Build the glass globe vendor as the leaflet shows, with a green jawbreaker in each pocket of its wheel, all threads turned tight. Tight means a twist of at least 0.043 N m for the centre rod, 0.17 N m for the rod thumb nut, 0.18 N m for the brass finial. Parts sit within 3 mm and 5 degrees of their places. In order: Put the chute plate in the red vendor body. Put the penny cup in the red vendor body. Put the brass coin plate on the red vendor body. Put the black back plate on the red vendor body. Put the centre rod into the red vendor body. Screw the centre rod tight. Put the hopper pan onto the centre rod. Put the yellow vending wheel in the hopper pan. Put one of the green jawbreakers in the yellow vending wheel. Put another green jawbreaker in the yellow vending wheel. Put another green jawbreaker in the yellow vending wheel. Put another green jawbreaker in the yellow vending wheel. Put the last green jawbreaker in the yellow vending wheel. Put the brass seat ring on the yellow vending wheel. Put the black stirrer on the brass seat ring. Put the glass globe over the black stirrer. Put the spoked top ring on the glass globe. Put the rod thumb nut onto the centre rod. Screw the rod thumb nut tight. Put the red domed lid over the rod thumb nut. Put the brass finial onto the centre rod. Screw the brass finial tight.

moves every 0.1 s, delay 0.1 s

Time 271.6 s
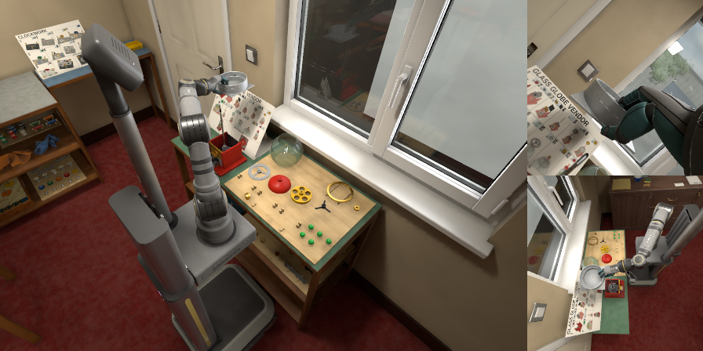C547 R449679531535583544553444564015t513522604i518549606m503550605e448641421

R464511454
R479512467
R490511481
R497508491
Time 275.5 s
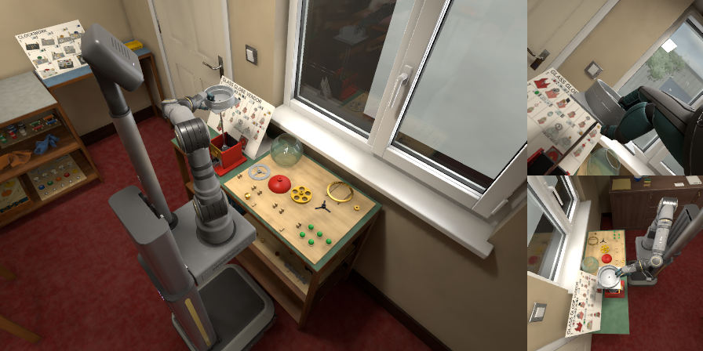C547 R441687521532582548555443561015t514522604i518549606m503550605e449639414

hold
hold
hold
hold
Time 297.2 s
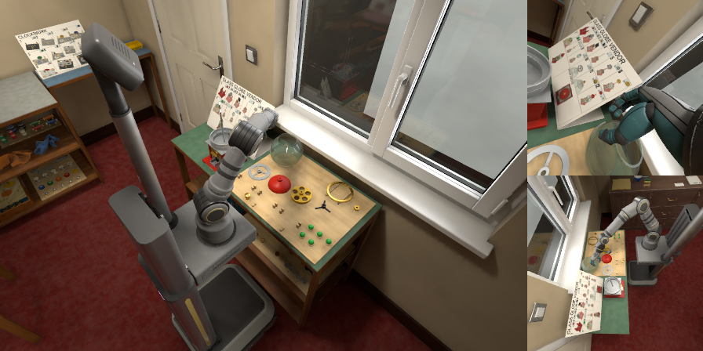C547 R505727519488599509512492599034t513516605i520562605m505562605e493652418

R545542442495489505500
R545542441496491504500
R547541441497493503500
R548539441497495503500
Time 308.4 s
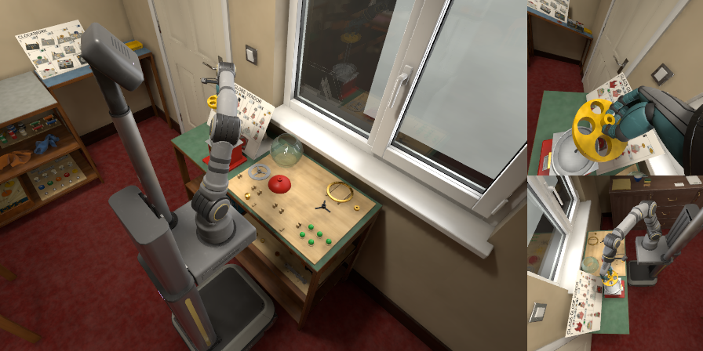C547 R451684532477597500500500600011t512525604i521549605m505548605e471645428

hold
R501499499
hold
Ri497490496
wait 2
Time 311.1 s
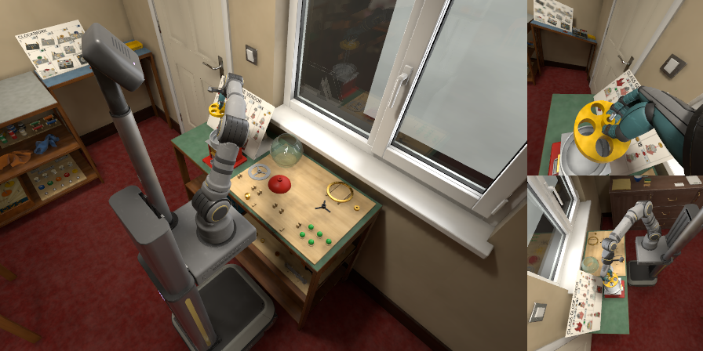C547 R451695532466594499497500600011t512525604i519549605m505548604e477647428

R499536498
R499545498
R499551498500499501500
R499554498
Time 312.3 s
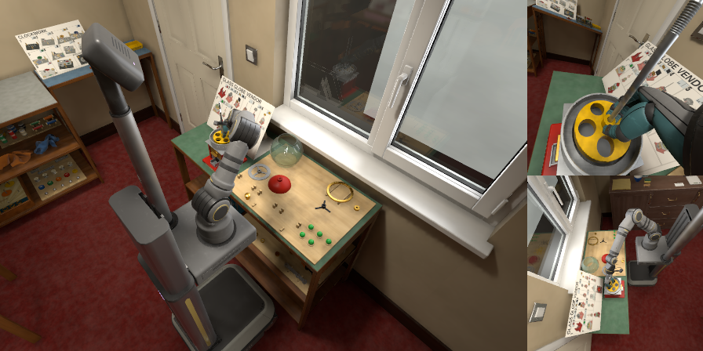C547 R451738532465594498495501600011t511525604i519549605m505549605e485658439

hold
hold
hold
hold
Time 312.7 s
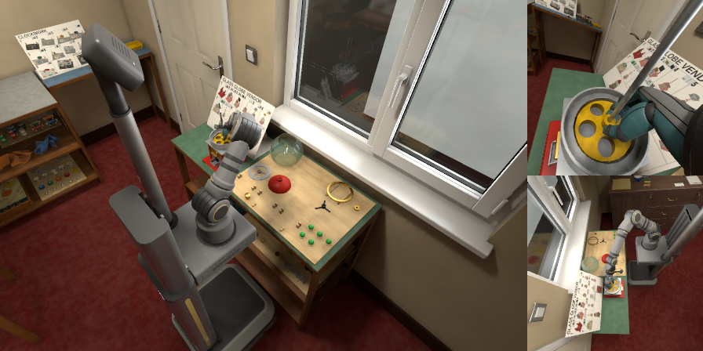C547 R451740532465594498495500600012t511525604i519549605m505549604e485659440

hold
hold
Rt505516495
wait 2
R499502499499501500500
R499502498499502500500
R499502498500504500500
R499502498500506500500
R499502498500506500500
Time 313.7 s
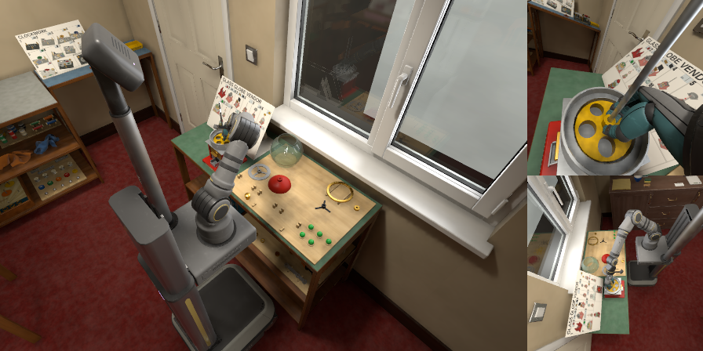C547 R451740532466594500499500600012t510525604i519549605m505549604e484658439

hold
R500502498499503500500
hold
Rt507516495i498489496m500494499
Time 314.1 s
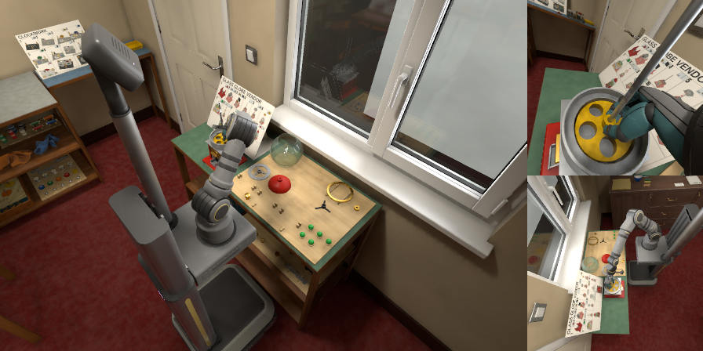C547 R451740532466594501503500600011t510525604i519549605m505549604e482656439

hold
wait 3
R499502499499501501500
R499502498499502501500
R499503498499504501500
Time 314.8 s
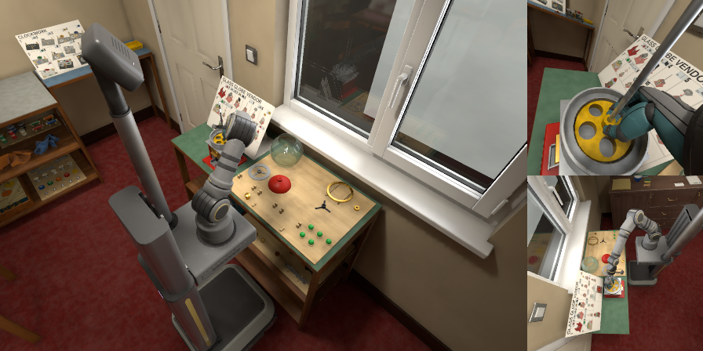C547 R451740532466594501505500600012t510525604i519549605m505549605e481656439

R499502498500506500500
R499502498500506500500
R500502498499505500500
Rt508516495
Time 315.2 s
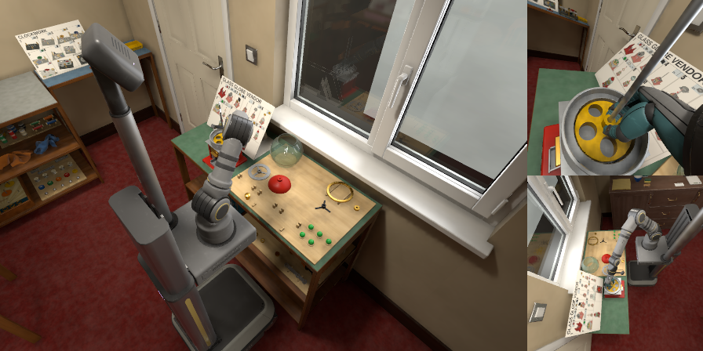C547 R451740532466594503510500600012t510525604i519549605m505549605e478654439

hold
hold
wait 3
Rt509516495
hold
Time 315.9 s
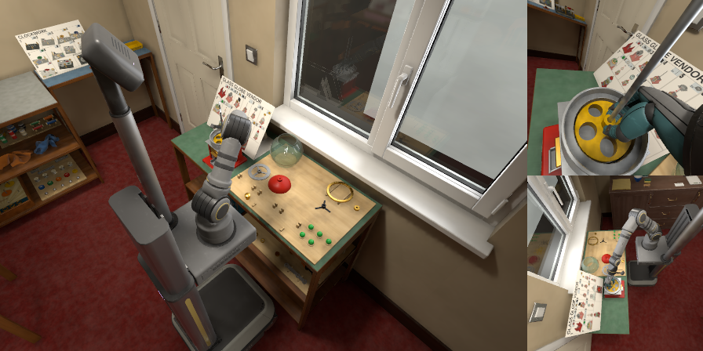C547 R451740532466594503511500599012t510525604i519549605m505549605e478654439

hold
R499503499t505508498i499494498m500497499
Rt499500500i500499500m500499500
Rt500499500i500501500m500501500
Rt500499500i500502500m500502501
Rt501498500i500502500m500503501
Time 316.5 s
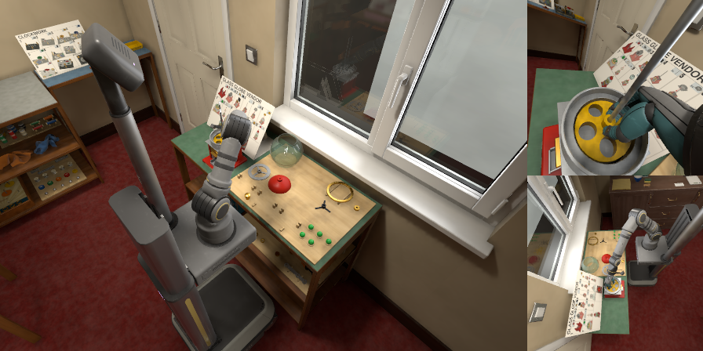C547 R451740532466594503511501599015t510523604i519551606m505549604e478654439

R500502498t501498500i500503500m500504501
Rt502492500i500509500m500513501
Rt502494500m500515502
Rt502497500m500516502
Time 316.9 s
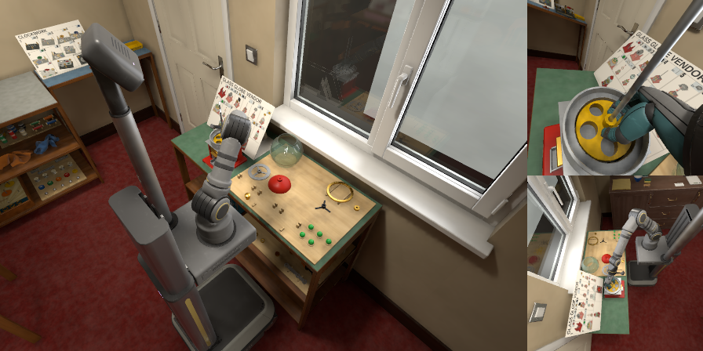C547 R451740532466594503511501599030t512517604i519559606m505558604e478654439

Ri501503500m500513502
Rm500503500
Rm500496500
Rt501501500
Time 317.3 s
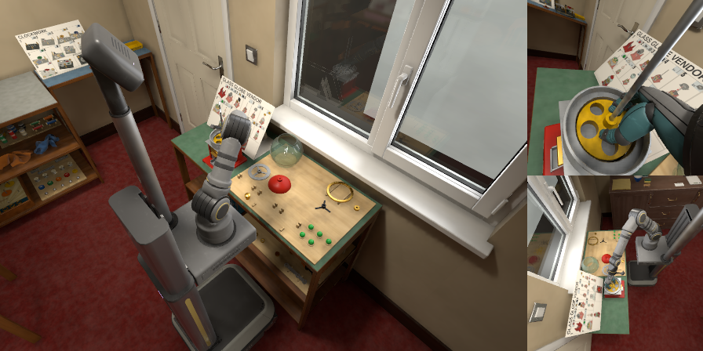C547 R451741532466594503511501599034t512517604i520561606m505565605e478654439

Rm500496500
Rt501501500
Rt500501500
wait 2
R501495500
R501489500
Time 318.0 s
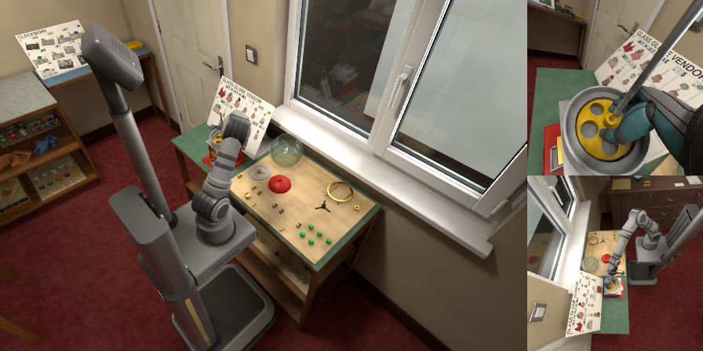C547 R451740532466594503511501599031t513518604i520561606m505561605e478654439

R503478499
R508471498
R520470494
R532476489t500499500i500501500m500501500
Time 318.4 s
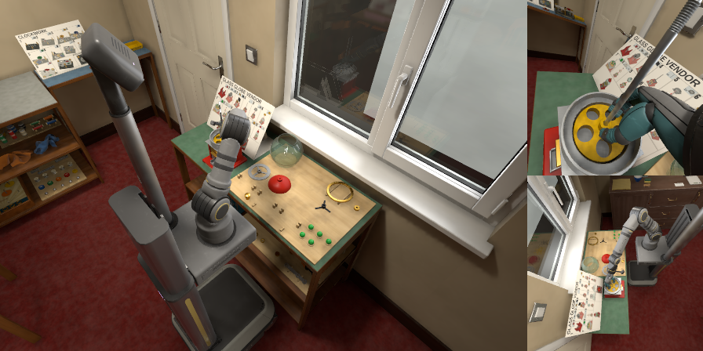C547 R453733531466594503511501599031t513518604i520561606m505561605e478652435

R543489477
R550503464500500500500
R554514453500500499500t500499500
R555520446
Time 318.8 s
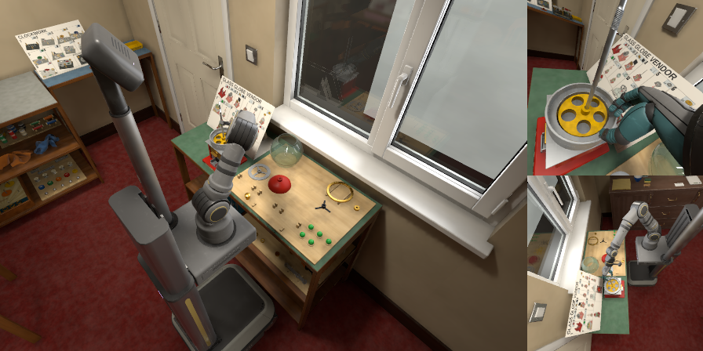C547 R468732522466594503511501599033t513517604i520562606m505562605e485650426

R555523442500500498500
R554525439
R553524438499500498500
R553523437499500498500
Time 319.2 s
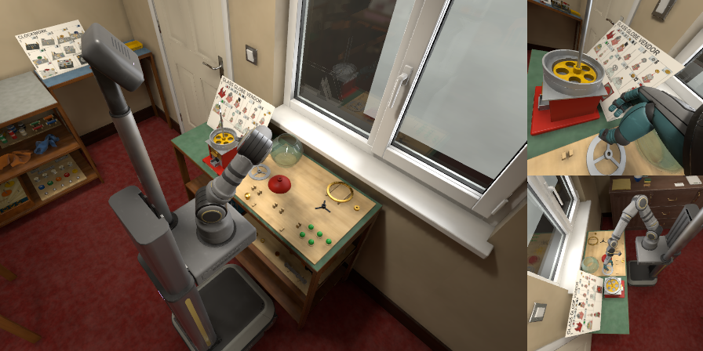C547 R485740503468595503511500599033t513517604i520562606m505562605e495652411

R552522436499500497500
R551521435499500497500e516516443
R549520434499500497500
R548518433499500497500
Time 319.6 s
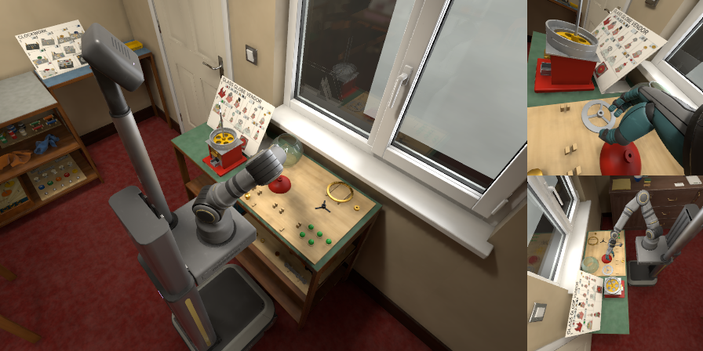C547 R501747483471596503512500599033t513517604i520562606m505562605e501657393

R547517432499500497500
R547515431499500497500
R546514430499500497500
R545513429499500497500
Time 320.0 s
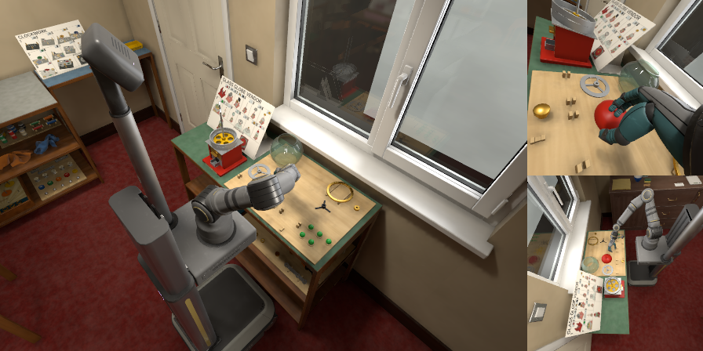C547 R516752461475597503512500599033t513517604i520562606m505562605e500663375

R544513429499500497500
R543513428499500497500
R542513427499500497500
R539514427
